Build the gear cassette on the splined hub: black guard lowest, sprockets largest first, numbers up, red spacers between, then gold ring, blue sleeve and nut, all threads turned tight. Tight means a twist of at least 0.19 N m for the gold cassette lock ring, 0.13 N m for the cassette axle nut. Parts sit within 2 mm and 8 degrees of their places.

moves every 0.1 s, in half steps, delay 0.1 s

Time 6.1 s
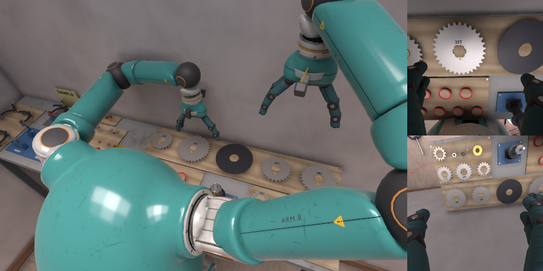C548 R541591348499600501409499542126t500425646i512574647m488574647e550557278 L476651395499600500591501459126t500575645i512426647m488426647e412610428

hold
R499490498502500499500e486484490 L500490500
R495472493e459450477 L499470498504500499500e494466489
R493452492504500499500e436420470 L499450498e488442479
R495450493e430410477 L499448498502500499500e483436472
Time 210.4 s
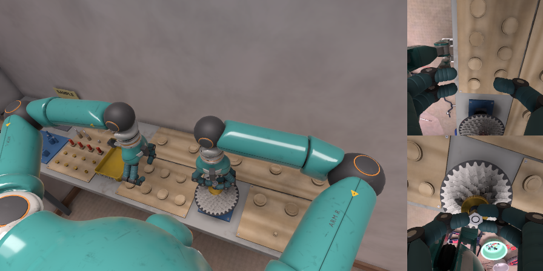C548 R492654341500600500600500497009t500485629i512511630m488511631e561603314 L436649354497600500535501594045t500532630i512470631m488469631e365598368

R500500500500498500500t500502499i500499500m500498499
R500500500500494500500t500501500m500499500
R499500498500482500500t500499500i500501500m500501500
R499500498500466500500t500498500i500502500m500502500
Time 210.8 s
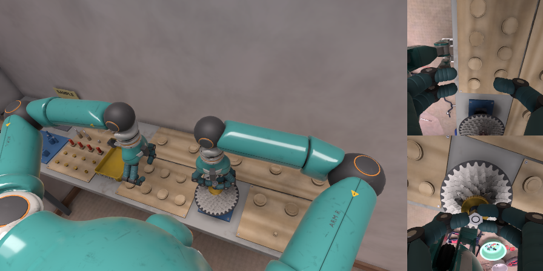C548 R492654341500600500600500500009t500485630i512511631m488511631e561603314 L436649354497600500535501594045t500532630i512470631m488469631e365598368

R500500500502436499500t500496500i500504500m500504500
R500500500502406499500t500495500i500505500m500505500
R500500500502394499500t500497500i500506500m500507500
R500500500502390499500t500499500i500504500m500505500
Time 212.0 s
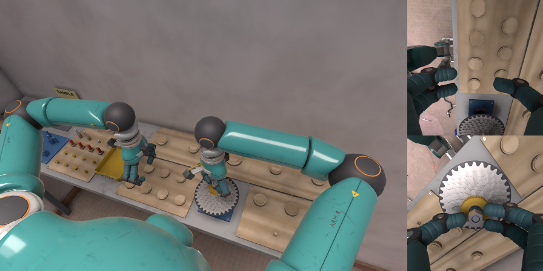C548 R492654341500600500439500579021t500481630i512518631m488518631e562603314 L436649354497600500535501594045t500532630i512470631m488469631e365598368

R501500502502390499500
R501500502502390499500
R500500500502390499500
R500498500502390499500
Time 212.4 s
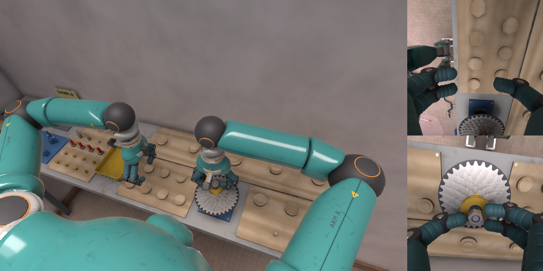C548 R492654341500600500400500508021t500481630i512518631m488518631e562603314 L436649354497600500535501594045t500532630i512470631m488469631e365598368

R500498500502390499500e502494499
R501500502504390499500
R501500502504390499500
R500500500502390499500
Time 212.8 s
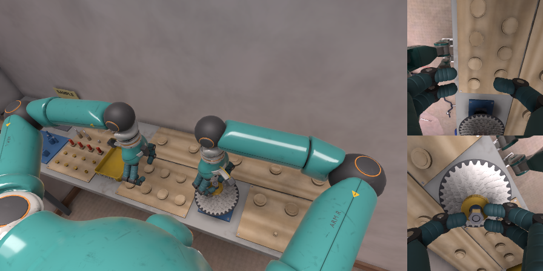C548 R492653341500600500427500432021t500481630i512518631m488518631e562603314 L436649354497600500535501594045t500532630i512470631m488469631e365598368

R500500500502390499500
R500500500502390499500
R497500499502390499500
R497500499502394499500
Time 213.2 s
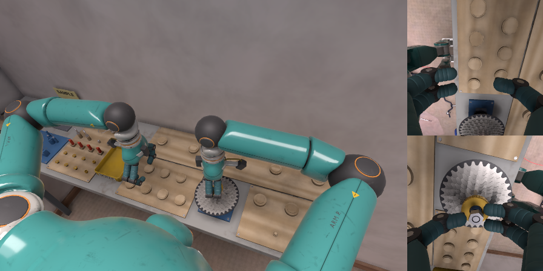C548 R492653341500600500502500400021t500481630i512518631m488518631e562603314 L436649354497600500535501594045t500532630i512470631m488469631e365598368

R500500500502410499500
R500500500502432499500
R500500500502460499500
hold
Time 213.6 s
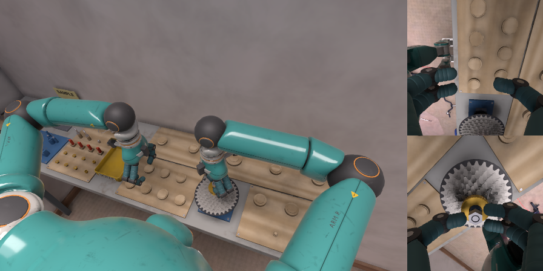C548 R492653341500600500559500419021t500481630i512518631m488518631e561604314 L436649354497600500535501594045t500532630i512470631m488469631e365598368

R500500500500498500500
hold
Rt500504500i500496500m500495500
R500500500500502500500t500505500i500495500
R500500500500504500500t500505500i500495500m500495500
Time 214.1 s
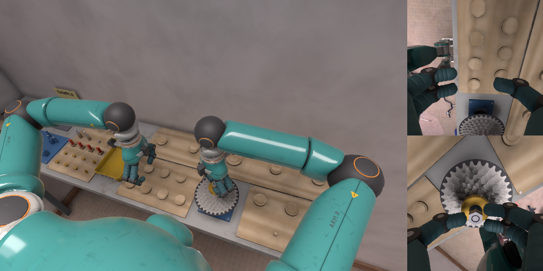C548 R492653341500600500561500421019t500481630i512518631m488517631e561604314 L436649354497600500535501594045t500532630i512470631m488469631e365598368

R500500500500512500500t500501500i500495500m500495500
R502500499500522500500t500500499i500500499m500499499
R502500499498542501500t500502497i500499498m500499498e502492499
R502500499498562501500m500499498
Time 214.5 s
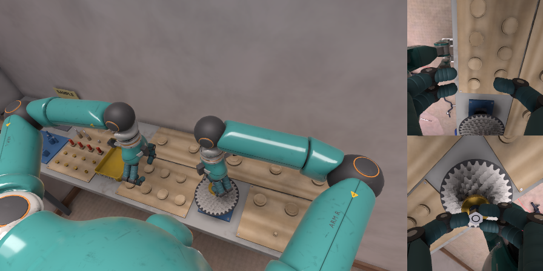C548 R492653341500600500553500415011t500484630i512513631m488512631e561604314 L436649354497600500535501594045t500532630i512470631m488469631e365598368

R500500500498586501500t500504498i500497499m500497499
R500500500498606501500i500498500
R502500499498614501500
R502500499498616501500i500498499
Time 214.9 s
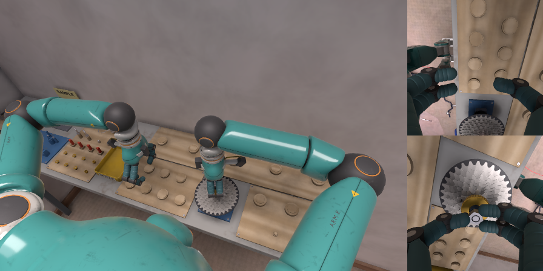C548 R492653341500600500494500400010t500485629i512512630m488512630e562603314 L436649354497600500535501594045t500532630i512470631m488469631e365598368

R500500500498616501500i500497499m500497499
R500500500498616501500
R500500500498616501500
R500500500498614501500
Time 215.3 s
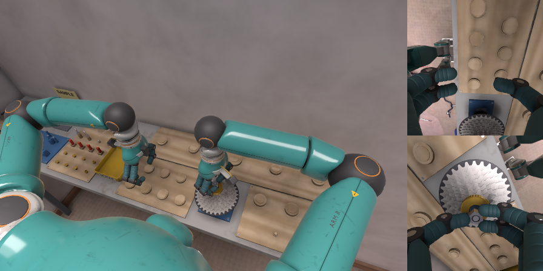C548 R492653341500600500419500441010t500485629i512512630m488512630e561603314 L436649354497600500535501594045t500532630i512470631m488469631e365598368

R500500500499616503500
R500500500499616503500
R500500500496616501500e502494499
R500500500496614501500
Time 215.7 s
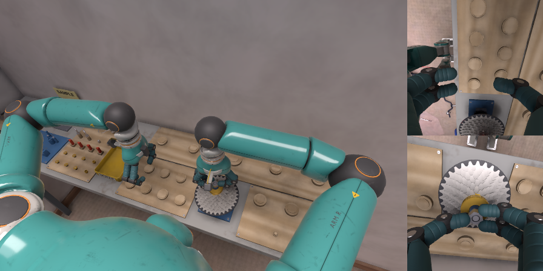C548 R492653341500600501403500524009t500485629i512512630m488511630e562604314 L436649354497600500535501594045t500532630i512470631m488469631e365598368

R500500500498614501500
R500500500498616501500
R500500500498614501500
R500502500498616501500
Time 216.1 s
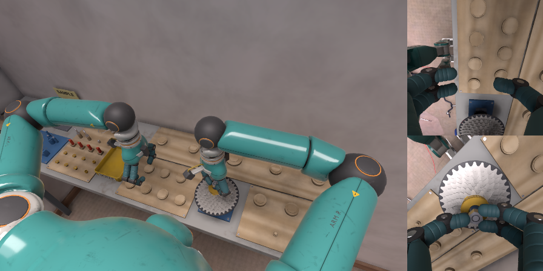C548 R492653341500600500456500590009t500485629i512512630m488511630e562603314 L436649354497600500535501594045t500532630i512470631m488469631e365598368

R500502500498616501500
R500500500496616501500
R498500501496614501500
R498502501498616501500
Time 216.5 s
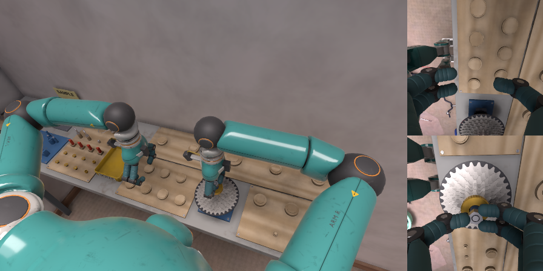C548 R492653341500600500541500591009t500485629i512512630m488511630e561603314 L436649354497600500535501594045t500532630i512470631m488469631e365598368

R500502500498616501500
R500500500499610503500e502494499
R500500500498594501500
R500500500498570501500
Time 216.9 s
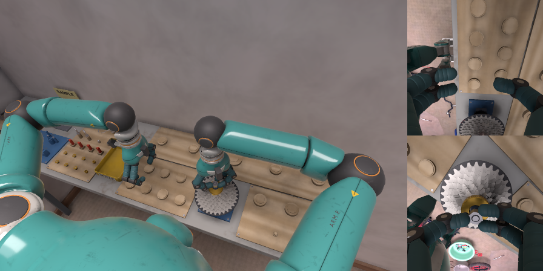C548 R492653341500600500596500528009t500485629i512512630m488511630e562603314 L436649354497600500535501594045t500532630i512470631m488469631e365598368

R498500501500540500500
hold
hold
hold
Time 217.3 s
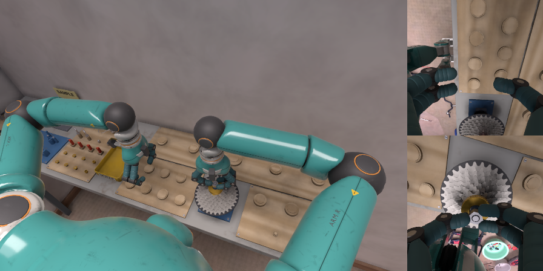C548 R492653341500600500600500495009t500485629i512512630m488511630e561602315 L437649354497600500535501594045t500532630i512470631m488469631e365598368

Rt500502500i500498499m500498499
R500502500500494500500t500499500i500499500m500499500
R500502500500484500500t500498500i500502500m500502500
R500500500500468500500t500497500i500503500m500503500
R500500500502434499500t500496500i500504500m500505500
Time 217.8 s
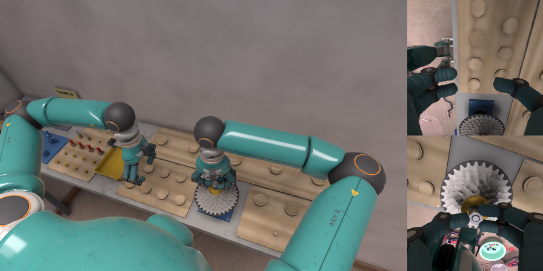C548 R492653341500600500600500501011t500484629i512513630m488512630e561602315 L436649354497600500535501594045t500532630i512470631m488469631e365598368

R500500500502404499500t500497500i500504500
R500500500502390499500
R500500500502390499500i500502500m500503500
R502500499502388499500
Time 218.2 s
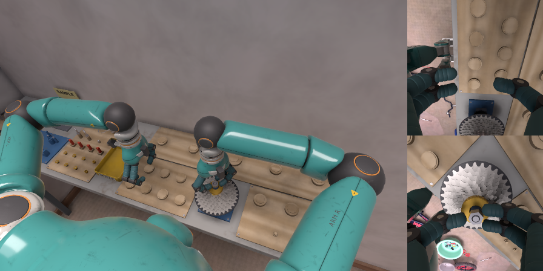C548 R491653341500600500580500561019t500480629i512517630m488516630e561603315 L436649354497600500535501594045t500532630i512470631m488469631e365598368

R502500499502386499500
R500500500502386499500
R500500500502388499500e499494498
R500500500502388499500i500501500
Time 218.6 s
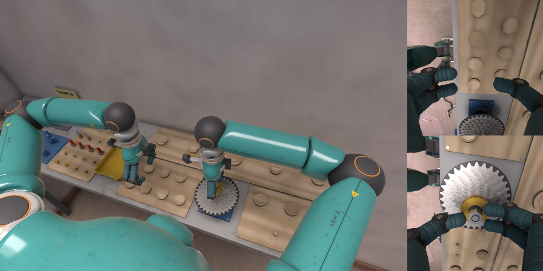C548 R492653341500600500506500600021t500480629i512518630m488518630e562603314 L436649354497600500535501594045t500532630i512470631m488469631e365598368

R502500499502388499500
R502502499502388499500
R501500502502388499500
R501500502502388499500
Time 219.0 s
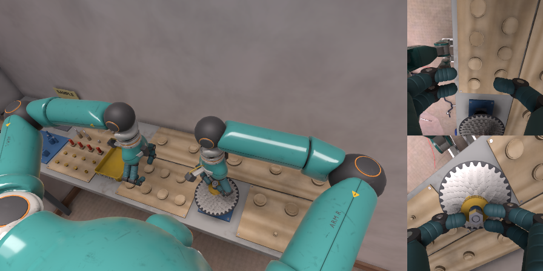C548 R492653341500600500429500570021t500480629i512519630m488518630e562603314 L436649354497600499535502594045t500532630i512470631m488469631e365598368

R500500500502388499500
R500500500504388499500
R500500500502388499500
R500500500502388499500e500494500
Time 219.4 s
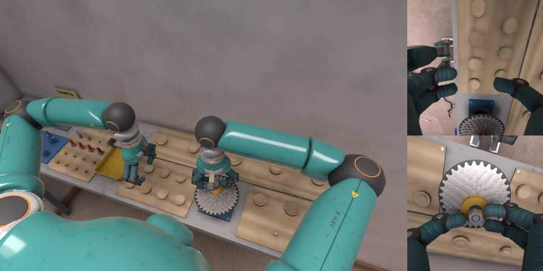C548 R492653341500600500400500493022t500480629i512519630m488518630e562603314 L436649354497600500535501594045t500532630i512470631m488469631e365598368

R500500500502388499500
R500500500502388499500
R498502501502390499500
R499500503502388499500
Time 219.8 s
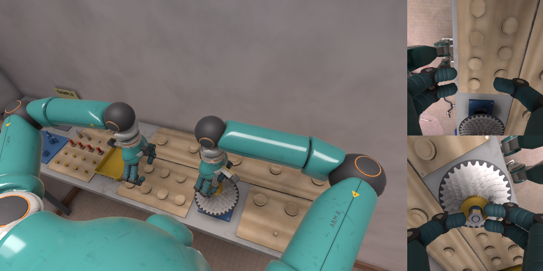C548 R492653341500600500440500420022t500480629i512519630m488518630e562603314 L436649354497600500535501594045t500532630i512470631m488469631e365598368

R500500500502388499500
R500500500504388499500
R500500500504390499500
R500500500502406499500
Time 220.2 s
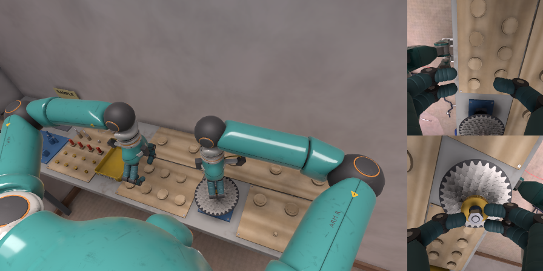C548 R492654341500600500520500402022t500480629i512519630m488518630e561604314 L436649354497600500535501594045t500532630i512470631m488469631e365598368

R499500498500432500500
R500500500500462500500
R500500500
R500500500500498500500
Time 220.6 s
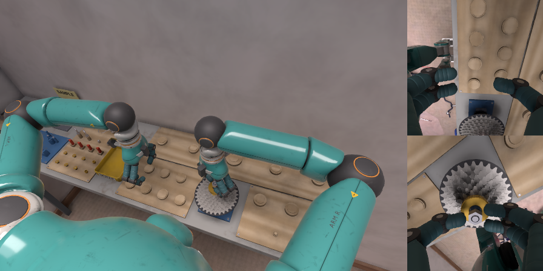C548 R492654341500600500567500426022t500480629i512519630m488518630e561604314 L436649354497600500535501594045t500532630i512470631m488469631e365598368

hold
hold
R500500500500502500500t500504500i500496500m500496500
R500500500500504500500t500505500i500495500m500495500
R500500500500512500500t500505500
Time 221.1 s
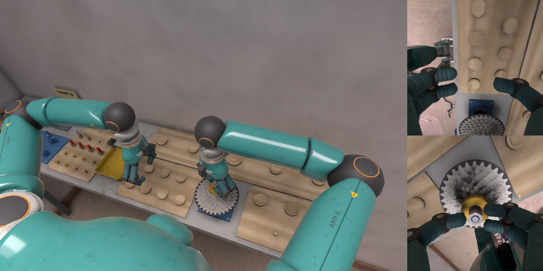C548 R492654341500600500567500426020t500481629i512518630m488518630e561604314 L436649354497600500535501594045t500532630i512470631m488469631e365598368

R500500500500522500500i500495500m500495500
R500500500500540500500t500499500i500500499m500500499
R502500499498562501500t500500498i500499499m500499499e502492499
R502500499498588501500t500502498m500499499
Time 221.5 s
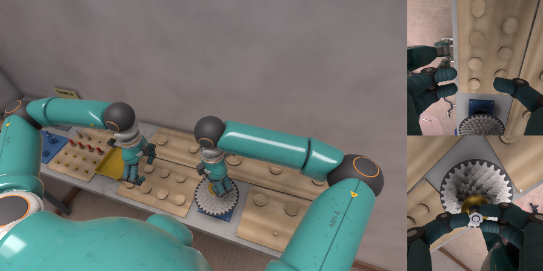C548 R492654341500600500553500415012t500484630i512513630m488513630e561604314 L436649354497600500535501594045t500532630i512470631m488469631e365598368

R500500500498608501500t500502499m500499500
R500500500498616501500t500502499
R502500499498616501500
R502502499498616501500t500503499i500498500m500497499
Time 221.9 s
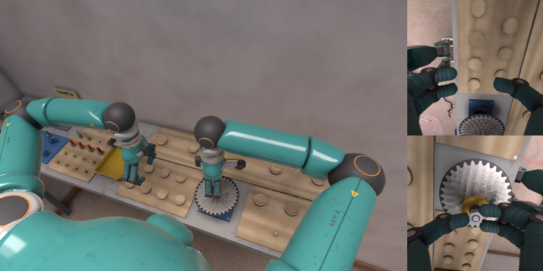C548 R492653341500600500480500402012t500484628i512513630m488513630e561603314 L436649354497600500535501594045t500532630i512470631m488469631e365598368

R500502500498618501500
R499500498498618501500i500498500m500497499
R500500500499618503500i500498499
R500500500499618503500t500503500
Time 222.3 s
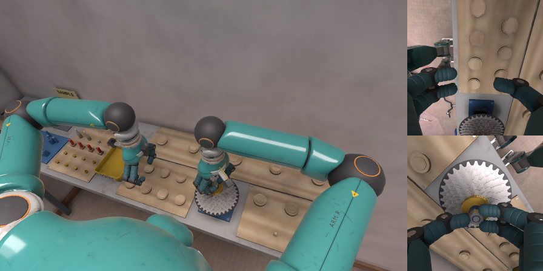C548 R492654341501600500411501454010t500485628i512512630m488512630e561603314 L436649354497600500535501594045t500532630i512470631m488469631e365598368

R500500500496618501500i500497499m500497499
R500502500496618501500
R498502501498618501500e500494500
R498502501498618501500
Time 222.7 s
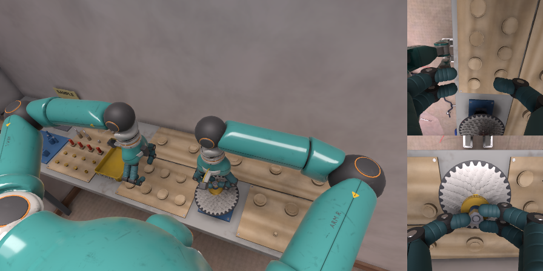C548 R492654341500600500408500540009t500486629i512512630m488512630e562604314 L436649354497600500535501594045t500532630i512470631m488469631e365598368

R500502500498618501500
R500502500498618501500
R498502501498616501500
R498502501496618501500
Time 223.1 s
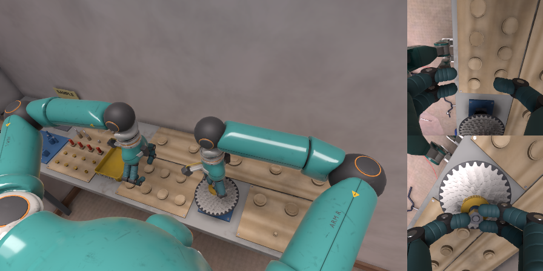C548 R492654341500600500474500596009t500486629i512512630m488512630e562603314 L436649354497600500535501594045t500532630i512470631m488469631e365598368

R500502500497618503500
R500502500498618501500
R500502500498616501500
R498502501498618501500
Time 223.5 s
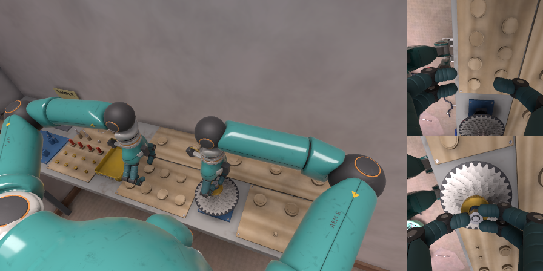C548 R492654341500600500558500581009t500485629i512512630m488512630e561603314 L436649354497600500535501594045t500532630i512470631m488469631e365598368

R500502500498614501500e501494502
R500502500498596501500
R500502500498570501500
R500502500498538501500
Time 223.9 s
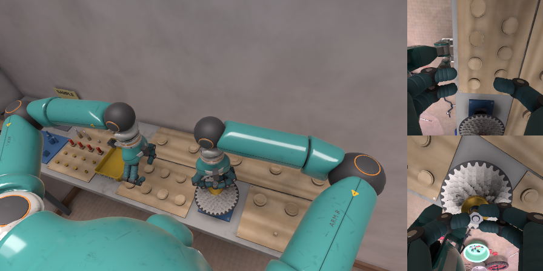C548 R491654341500600500599500512009t500485629i512512630m488512630e561603315 L436649354497600499535502594045t500532630i512470631m488469631e365598368

R500502500500514500500
R500502500500502500500
hold
Rt500502499i500498499m500498499
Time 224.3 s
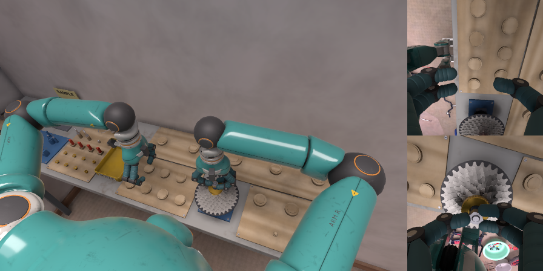C548 R491654341500600500600500495009t500485629i512512630m488512630e561603315 L436649354497600500535501594045t500532630i512470631m488469631e365598368

R500502500500498500500t500501500i500499500m500499500
R500502500500494500500t500499500i500501500m500501500
R500502500500482500500t500498500i500502500m500502500
R500502500500466500500t500496500i500504500m500504500
R500500500502434499500t500496500i500504500m500505500
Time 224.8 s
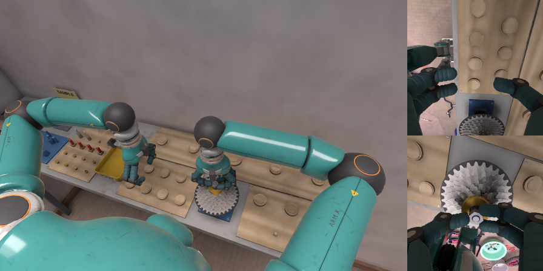C548 R491654341500600500600500500012t500484629i512513630m488513630e561603315 L436649354497600500535501594045t500532630i512470631m488469631e365598368

R500498500502404499500i500504500
R499500498502390499500t500499500m500503500
R500500500502388499500
R502500499502388499500
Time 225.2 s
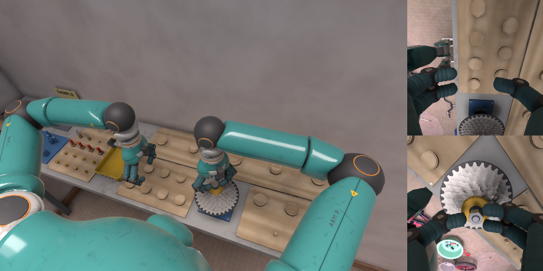C548 R491654341500600500580500560020t500480629i512517630m488517630e561603315 L436649354497600500535501594045t500532630i512470631m488469631e365598368

R502500499502386499500
R500500500502388499500e503496497
R500500500502388499500
R500500500502388499500
